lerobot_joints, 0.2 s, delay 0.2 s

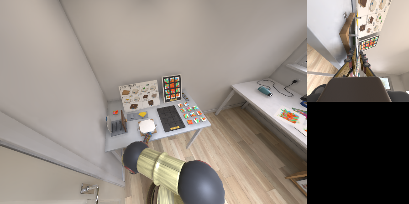R joints -59 19 84 71 -97 83 81, 473 209 49, 92 -39 -11, 13 2 99, 11. Torso joints 258. Base. Camera 55 192 930, 68 -4 -73, -6 -100 0
{"j1.pos": -59.1, "j2.pos": 19.1, "j3.pos": 83.9, "j4.pos": 71.3, "j5.pos": -97.4, "j6.pos": 82.8, "j7.pos": 80.8, "grip.pos": 8, "t1.pos": 258.5, "forward.pos": 0.0, "left.pos": 0.0, "turn_left.pos": 0.0}

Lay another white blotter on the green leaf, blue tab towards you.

{"j1.pos": -59.4, "j2.pos": 19.0, "j3.pos": 84.1, "j4.pos": 71.4, "j5.pos": -97.1, "j6.pos": 82.8, "j7.pos": 80.9, "grip.pos": 10, "t1.pos": 258.4, "forward.pos": -0.2, "left.pos": -0.2, "turn_left.pos": 0.0}
